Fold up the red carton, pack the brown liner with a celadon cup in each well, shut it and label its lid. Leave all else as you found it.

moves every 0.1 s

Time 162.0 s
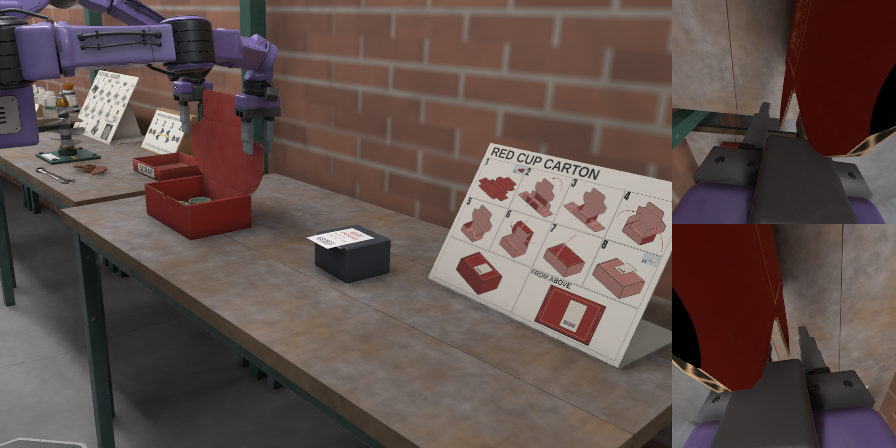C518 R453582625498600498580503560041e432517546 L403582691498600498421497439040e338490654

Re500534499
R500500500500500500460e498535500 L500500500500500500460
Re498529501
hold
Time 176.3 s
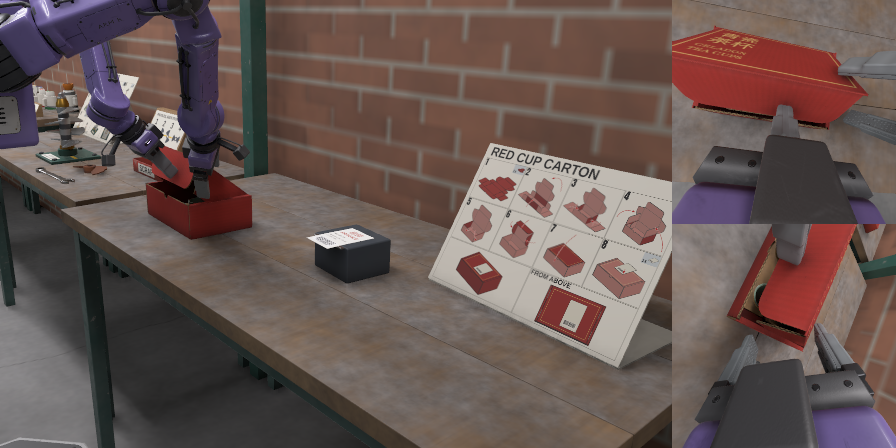C518 R425597617492578562512439578083e433492527 L402596629551577540561500421000e345482638

R497509494 L500515499
R494513494 L499515498
R494514494 L498513497
R494514494 L497510497
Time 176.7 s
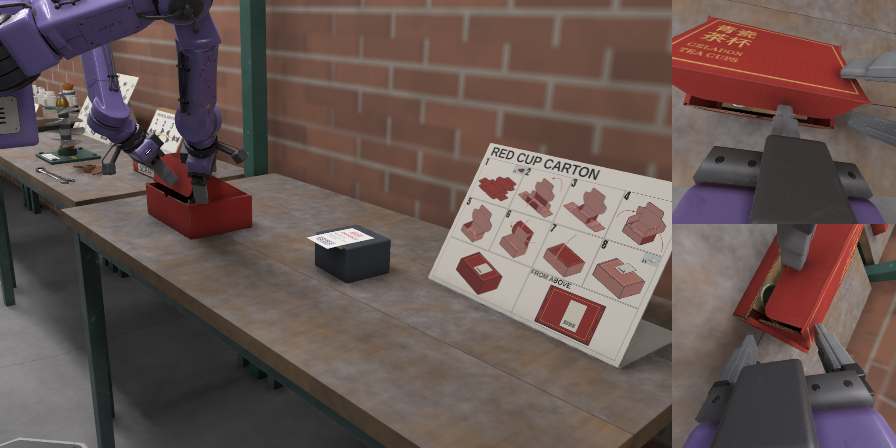C518 R424600616492579561509439579083e435496525 L402601628551577539561500421000e348486637

R494514495 L494507496
R495514495 L484501490
R495513496 L472496485500501501500
R496515496 L460493493499507506500
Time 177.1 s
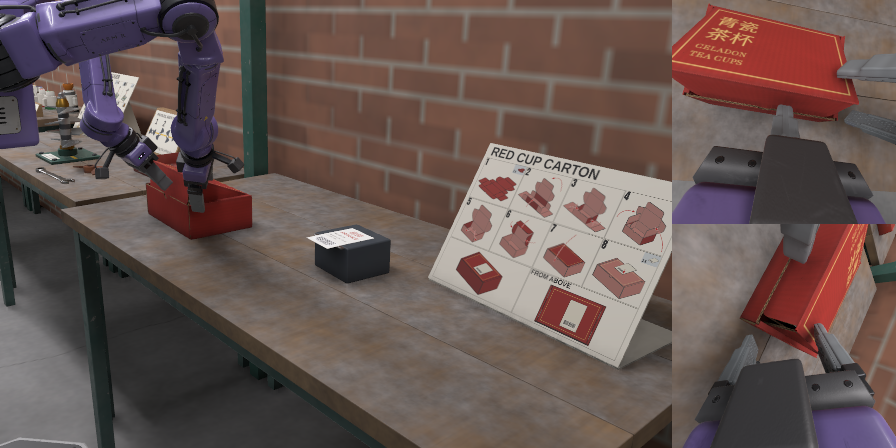C518 R422605614492579561509440579083e437502522 L397603625551577539561500421000e348486636

R495518496 L454494509499513513540
R496520496 L452496528498519519500
R496521498 L453497540497521522500
R498519499 L454497545496522522500
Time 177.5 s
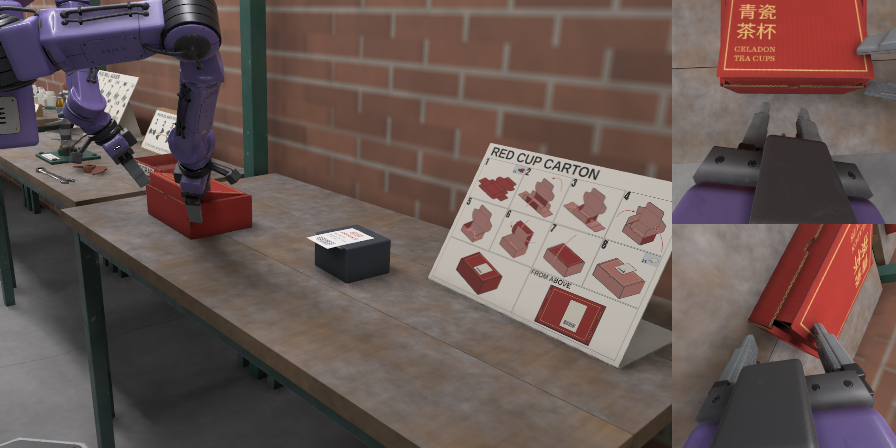C518 R421610613492579561509439579082e439510520 L384601630544584531547508412040e338477643

R498516499 L455497545496522522500
R499512499 L457497543496521521500
L462496539497519519500
R500504499 L469496533498515516500
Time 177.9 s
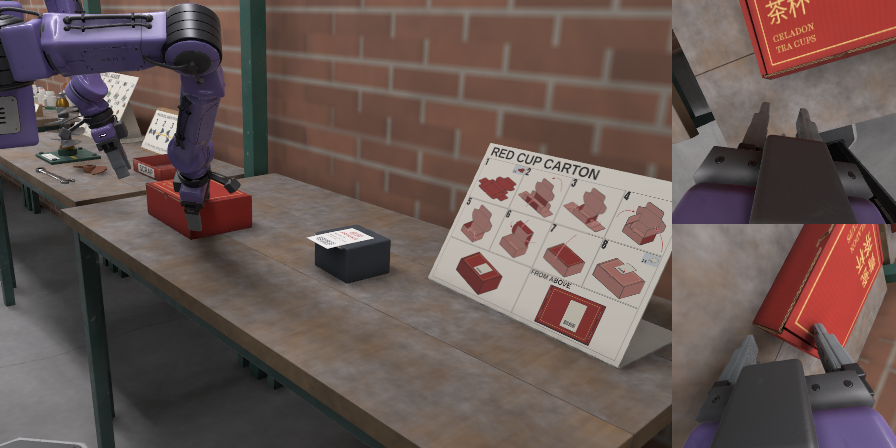C518 R420615613493579561509439579083e440515520 L367600646526595517517512402040e329467641

R501500499 L476497526499512512500
R505489495498500498500 L486498516499507508500
R511476489496500495468
R522466483492500486500
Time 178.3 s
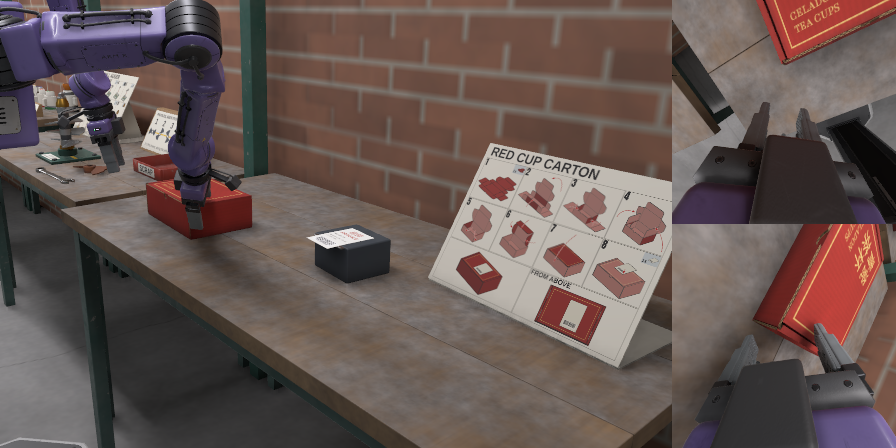C518 R422612611494580560508440580070e439511519 L361599653517598513505512401040e331465632

R531464477487500478500
R536465475485500473500e481443509
R535468476485500473500
R529474480487500477500
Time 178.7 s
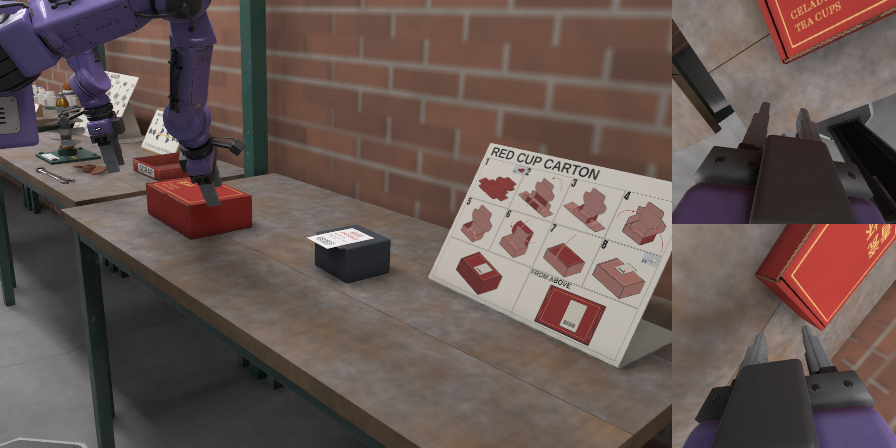C518 R432600603517586548493453588051e434492521 L361599653516598513505512401040e332465632

R523480484490500482500 L500500500
R514488490494501489500
hold
hold
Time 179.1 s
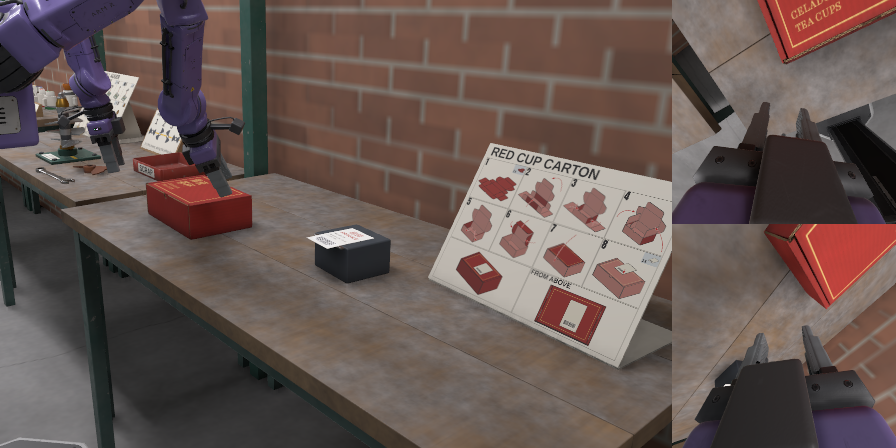C518 R438595599531586540486462592051e430485523 L361599653516598513505512401040e332465632

hold
hold
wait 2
R510499487507501500486 L511495505501507501460
R522499473516503501500 L522491511501514502500
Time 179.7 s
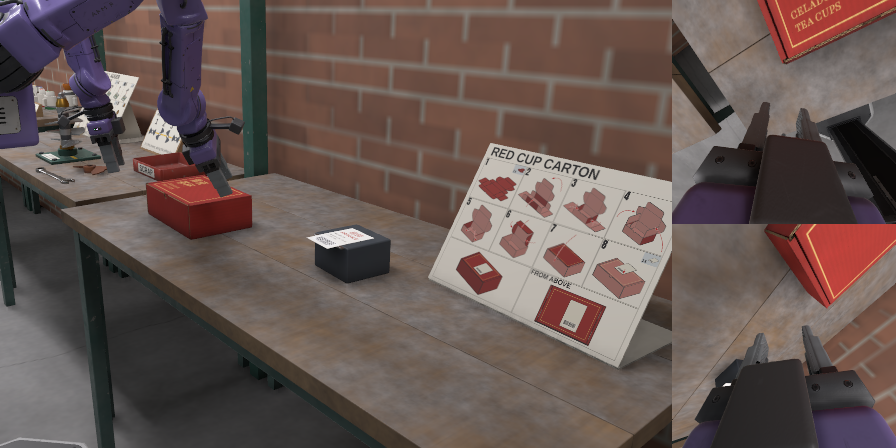C518 R439595599532586541486461591045e431485521 L361599654516598513504512401038e332465631

R534500458524504502500 L535486517502521503500
R539500451528505502500 L542484517503524504500
R540500449529506502500 L544483519503525504500
R536499452529506501500e458581388 L543484521503525504500e511509496
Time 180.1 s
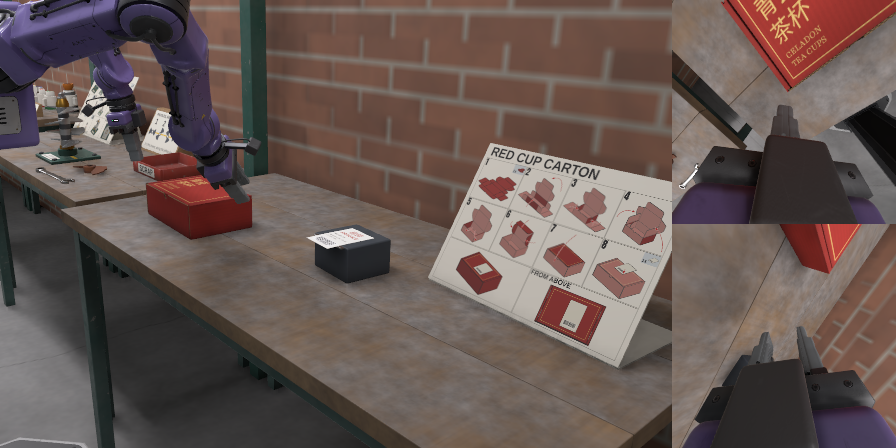C518 R451595583532571563493436576037e433504483 L374594659515598511477515404000e338467622

R533498456525505501500 L536486521502522503500e506507507
R525498465518504500500 L527490516502516502500e502505511
R518498476513502500500e464539466 L518493511501511501500
R512499484510502500500e474528479 L514495507501508501500
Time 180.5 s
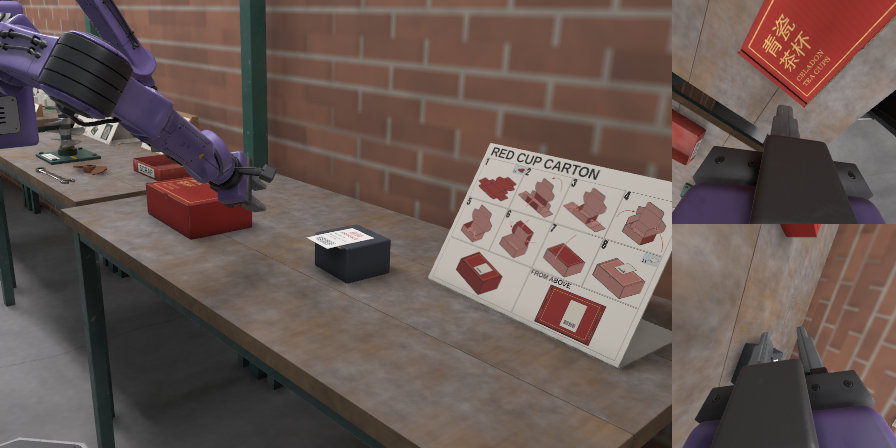C518 R461594571535554576497419559037e417525459 L385590665514598510456515411000e340469625

R511499487509502500500e479523485 L513496507501508501500
R511499486508502500500e482518489 L513495507501507501500
R511499485508502500500 L512496506501507501500
R512499485508502500500 L512495506501507501500
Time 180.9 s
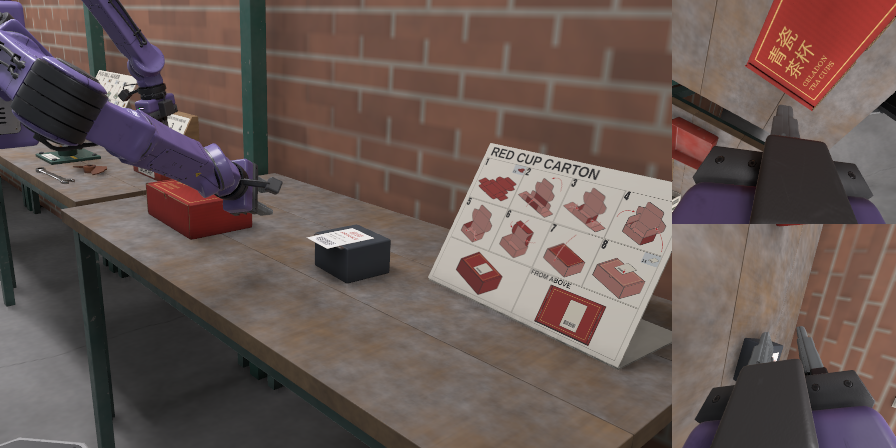C518 R465594566537546581498414550037e411531454 L389588667514599510448515416000e341470626

R517499477513502501500 L518493509501511502500
R527498464520503501500e486504491 L527490514501516502500
R535498453525505502500e492501495 L534487518502520503500
R538496451527506501500e503495501 L534487517502520503500
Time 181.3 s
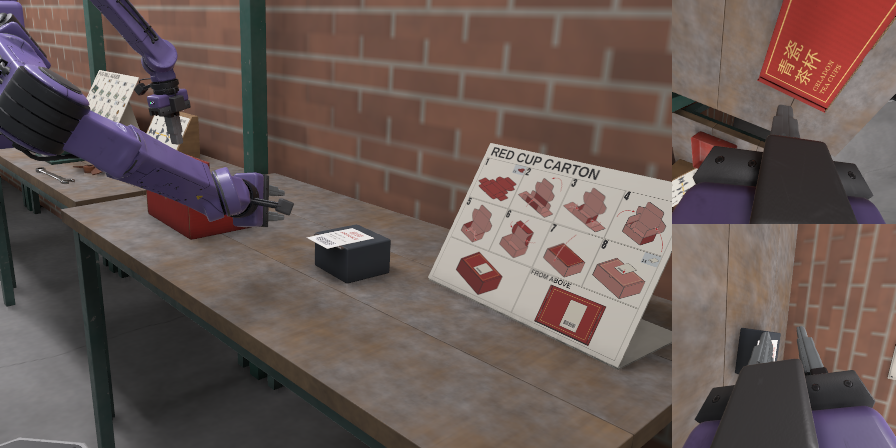C518 R472594556539530587501405532037e406533452 L397585671513599509435515426000e343473628

R533496457523505501500e513490507 L529489515502517503500
R526497465519504500500e519488511 L523491512501513502500
R518497476513503500500 L516494509501509501500
R510498487
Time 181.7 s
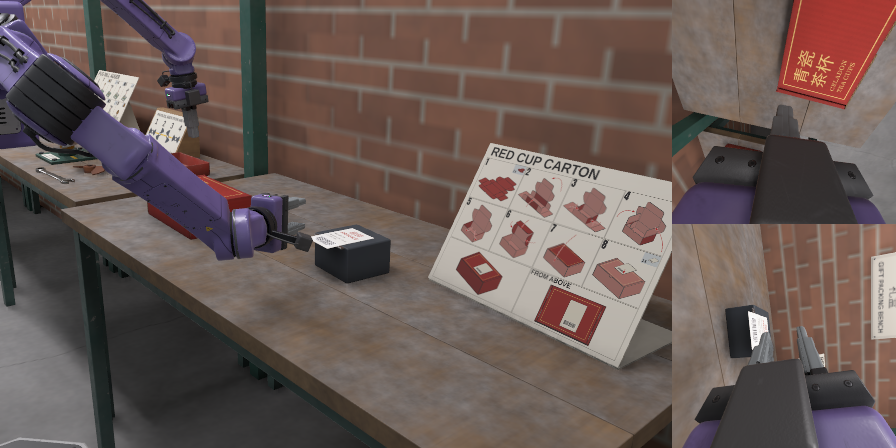C518 R482593542543509590503400508037e411530455 L406582676511599508422514439000e345478632

hold
hold
hold
hold
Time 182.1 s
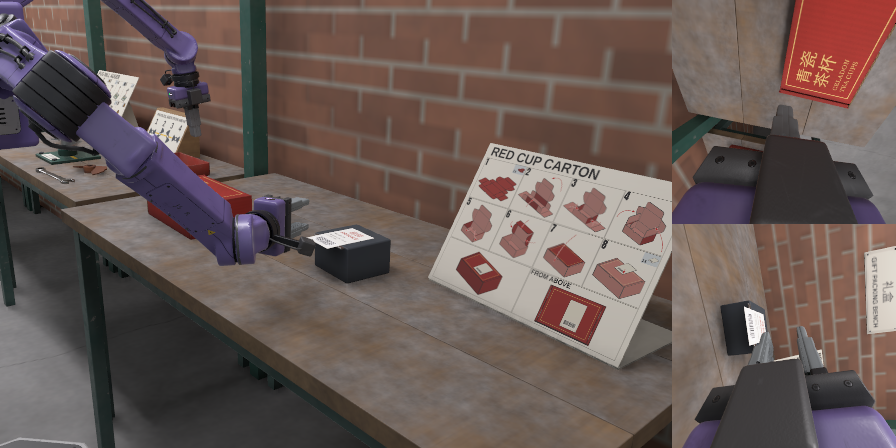C518 R483592541544506590503400506037e412529455 L407581676511599508421514440000e345478632

hold
hold
R498508502501499501500
R501515500500500500500e544468541
R503521499e546473546 Le500500500
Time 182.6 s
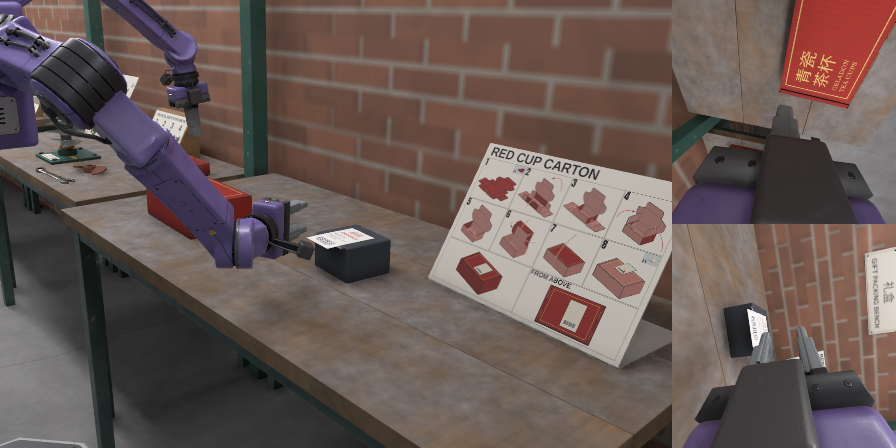C518 R482594541543506590503400505037e420524461 L407581676511599509421514440000e345478632

R506524500
R505531504
R506538509
R510535520
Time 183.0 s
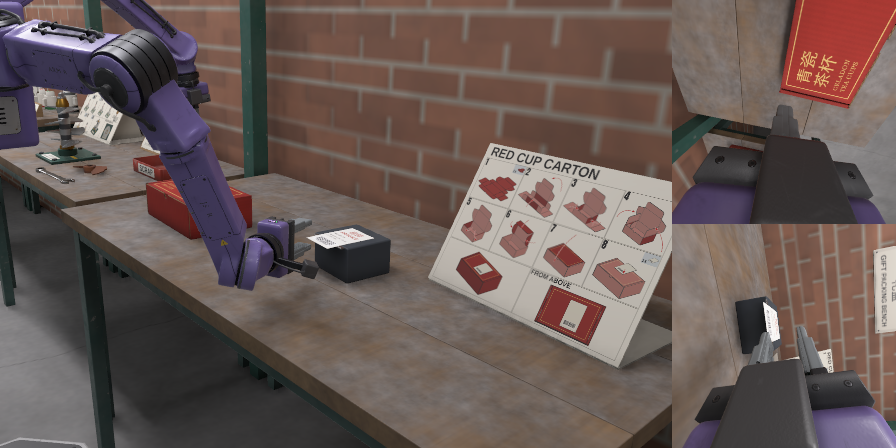C518 R485604542544506590502400506037e431524476 L407581676511599509421514440000e345478632

R514524531
R515512533
R513505528
R508501517
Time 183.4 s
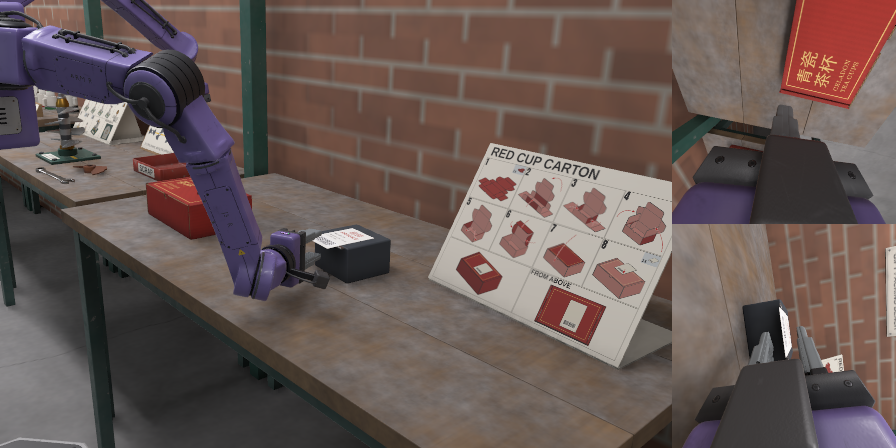C518 R489611552544506590502400506037e436530488 L407582676511599508421514440000e345478632

hold
hold
hold
R500500500e503497509
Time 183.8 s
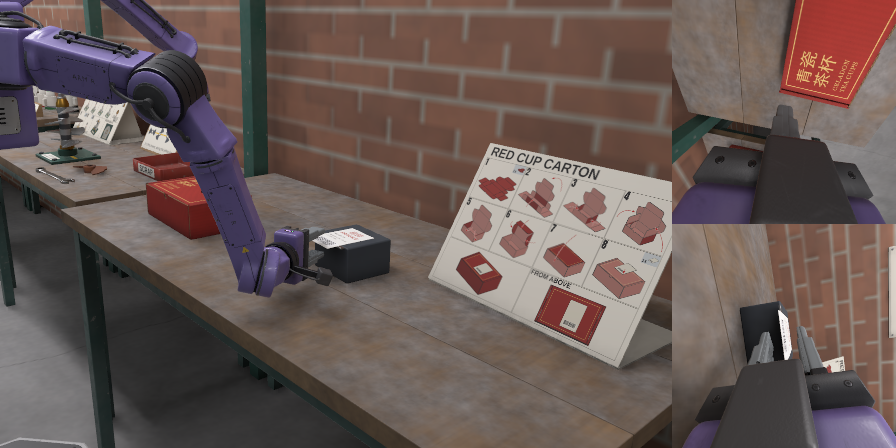C518 R490611554544506590503400506037e436530490 L407581676511599508421514440000e345478632

Re506494519
Re509493531
R500500500e508492535
Re507494540
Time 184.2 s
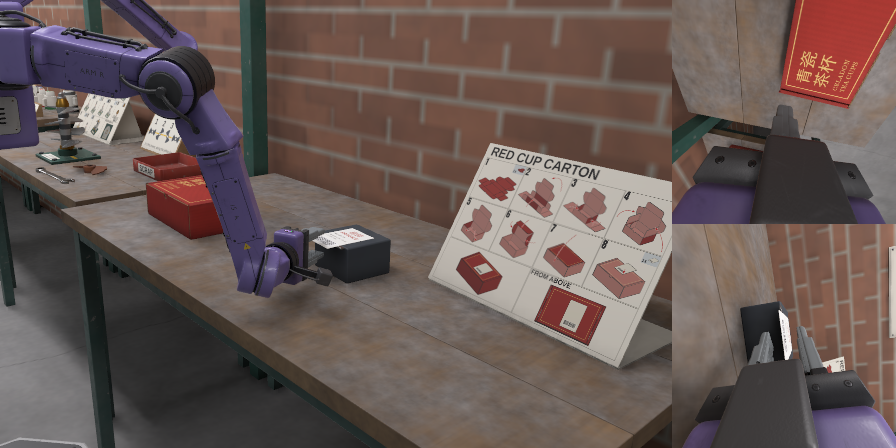C518 R490611554544507590503400506037e439528498 L407582676511599508421514440000e345478632

R500500500500501500500e505496541
Re503500544
R500500500500501500464e501502540
Re500504527
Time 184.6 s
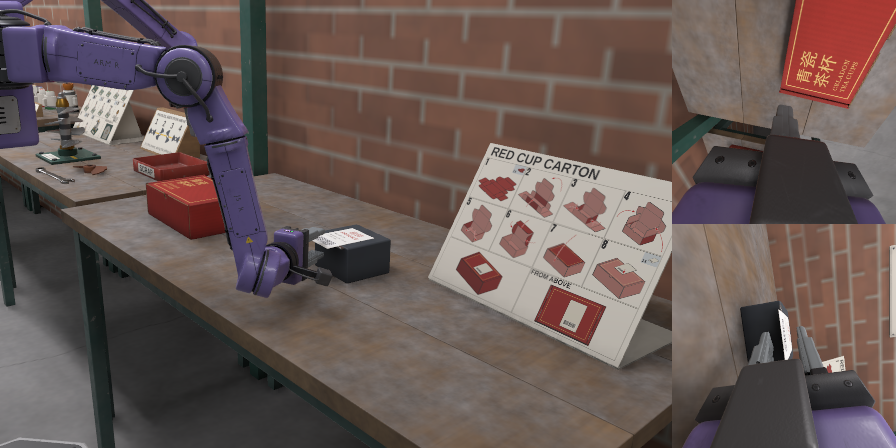C518 R490611554544507589503400506031e440528512 L407581676511599509421514440000e345478632

R500500500
hold
hold
hold
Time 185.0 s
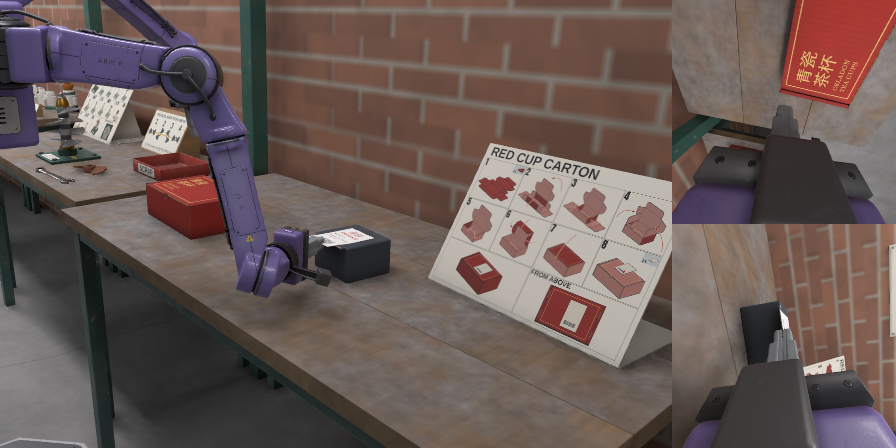C518 R490611554544507589503400506000e440528516 L407582676511599508421514440000e345478632

hold
hold
R499499500
R496496497499500501500
R491491494498500502500
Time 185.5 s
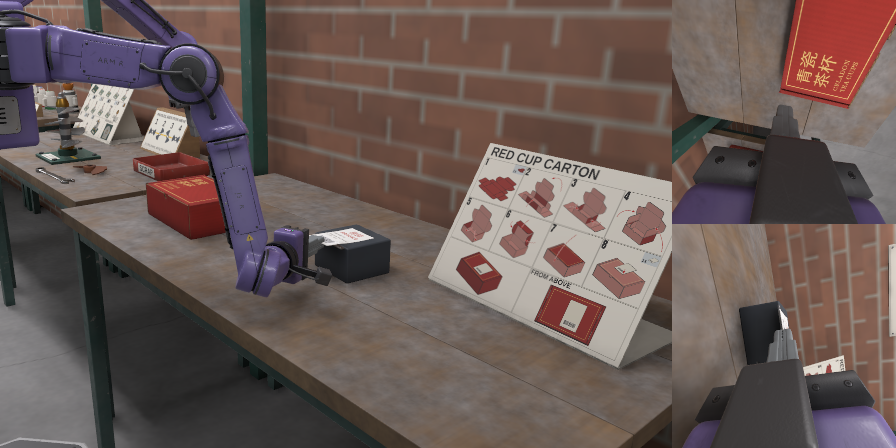C518 R490610554544507589504400506000e440528515 L407582676511599508421514440000e345478632

R483483489497500504500
R479472487496500504500
R478458487496500505500
R478450492497499505500
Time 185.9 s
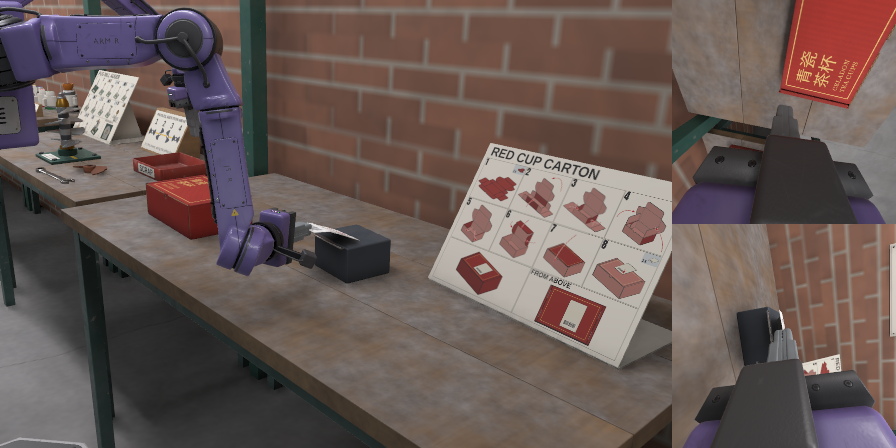C518 R484603550544513589509401510000e440515513 L407582676511599508421514440000e345478632

R474451508498499504500
R468459525
R462472540500498501500
R459482548500498501500
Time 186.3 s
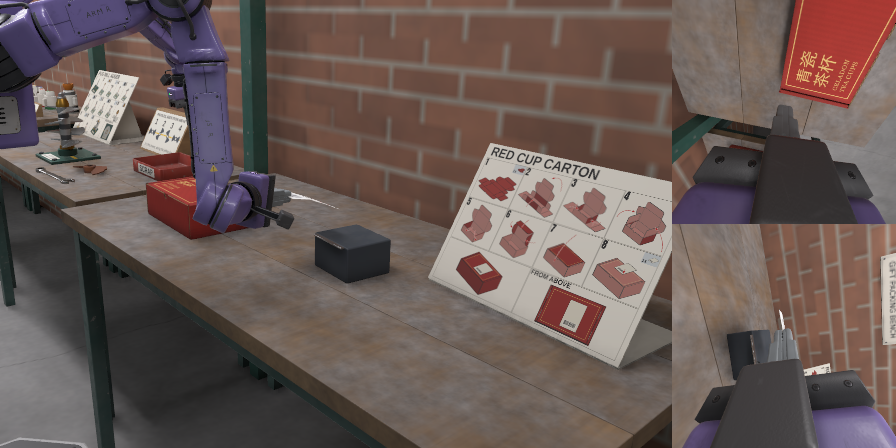C518 R474588555544516589512401512000e436497517 L407581676511599508421514440000e345478632

R458489552e491483525
R458491553500499501500
R457492552500498501500
R457493552
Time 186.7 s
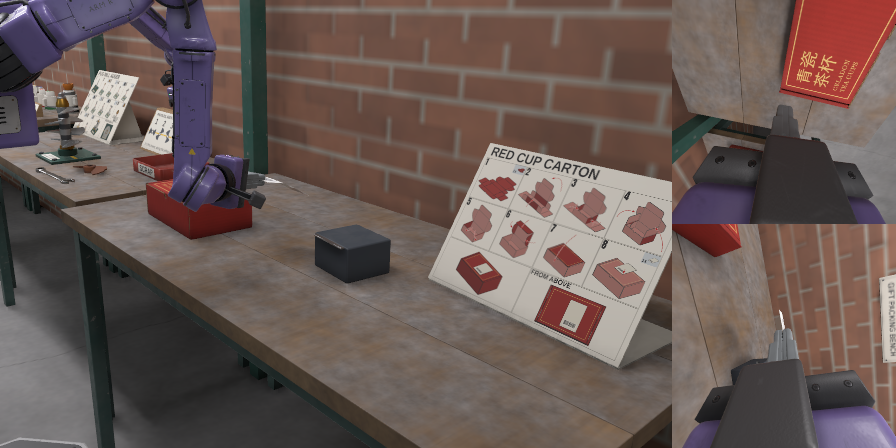C518 R458584576542517589513402512000e433491525 L407582676511599508421514440000e345478632

R457494551500498501500
R457496551
R457499552500499501500
R456502552500499501500
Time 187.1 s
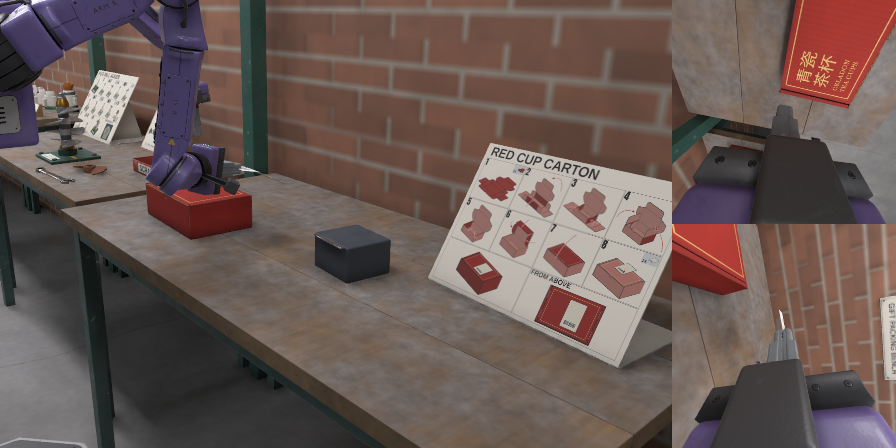C518 R443583594541517590514402513000e430490534 L407582676511599509421514440000e345478632

R456505552500498501500
R457507551
R458508551500498501500
R457510551e489519532 L503500496
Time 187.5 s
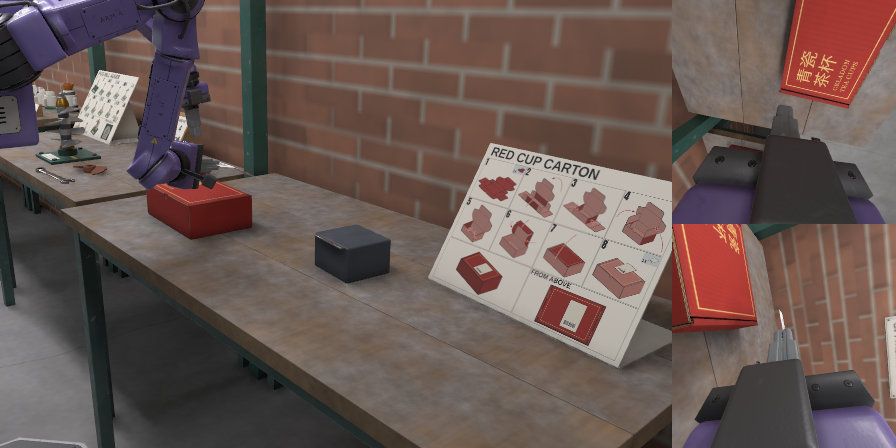C518 R428585611539518590515402513000e427495545 L407582676511599509421514440000e345478632

R457511551500499502500e488521532 L513500483e502502498
R458511550e486522531 L525500468e504504498
R461510547e484520530 L534500458e506506498
R464509542500499501500e485519526 L535500456e508509498
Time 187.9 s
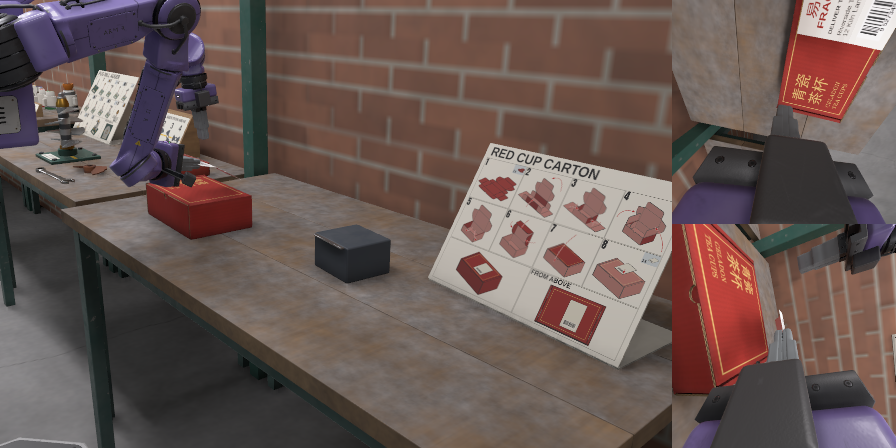C518 R416589627538518591516402513000e422502557 L414582668511599508421514440000e346479631

R470508535 L530500463e507510499
R478506526 L522500472e505508500
R487503515 L512500484
hold
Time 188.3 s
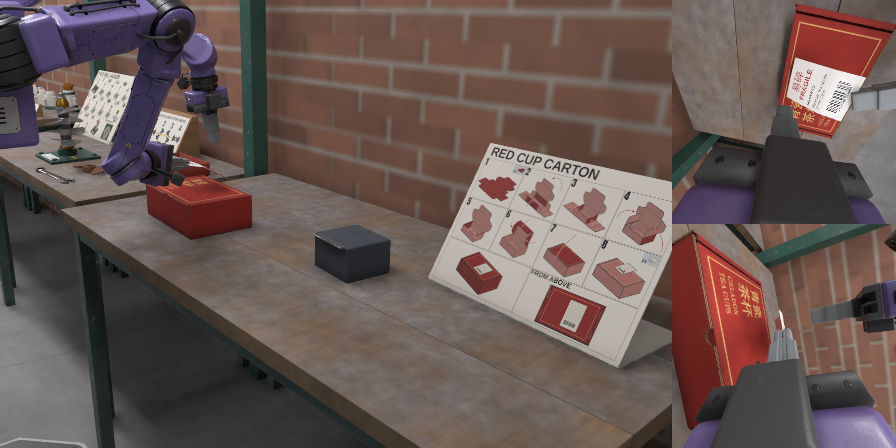C518 R407591637538518591517402513000e418507563 L422582657511599509421514440000e349482631

hold
R500500500500499500500
hold
hold
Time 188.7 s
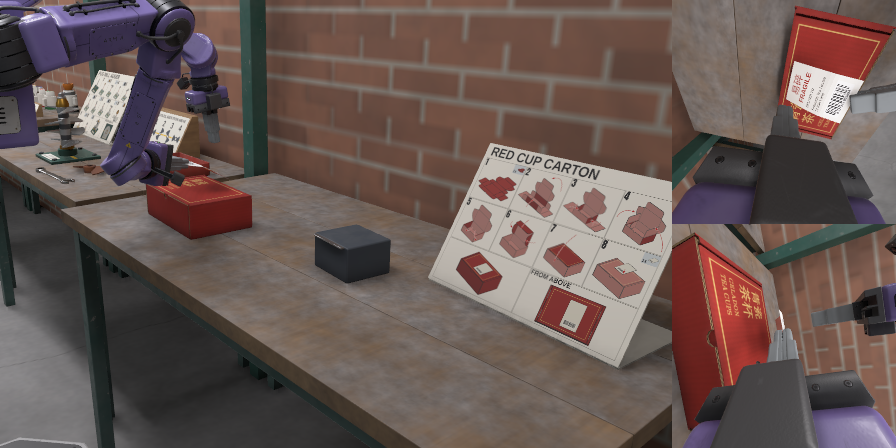C518 R407591637537518591517402513000e418507563 L422582657511599508421514440000e349482631

hold
R499510497 L502514495e503508505
R498519495 L504528490500501500500e508516505
R496528493 L505544484e513526506
